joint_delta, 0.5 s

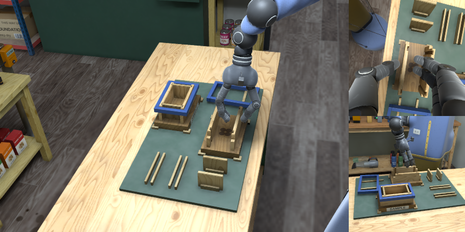R joints 121 26 -105 118 -59 32 146, 593 57 134, -15 27 -95, 74 66 7, 33, tips 0 -29 176, 15 26 178, -15 27 178. Torso joints 481. Base. Camera -163 812 993, 65 -44 -62, -60 -79 -7

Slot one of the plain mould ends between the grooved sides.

R578344499491473490265502t500499501i500501500m500501500 B500500500
